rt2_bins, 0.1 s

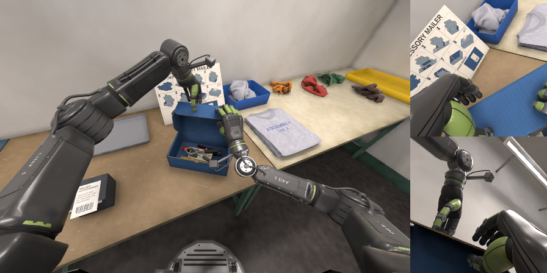R 551 -53 239, 92 33 -22, 24 0 97, 23, tips 15 27 124, 22 64 125, 4 65 125, -13 67 122, -27 65 109. L 612 35 244, -23 -9 -97, -96 19 21, 54, tips 15 -11 124, 21 -80 125, 4 -80 125, -12 -81 121, -27 -82 110. Base. Head 0 46. Camera 104 -1 584, 69 0 -72, 0 -100 0

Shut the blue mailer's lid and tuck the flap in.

0 121 129 128 128 129 122 190 128 128 128 128 129 128 128 128 128 128 128 128 128 128 128 128 128 128 128 128 128 117 128 128 128 128 128 128 128 128 128 128 128 128 128 128 128 128 128 128 128 128
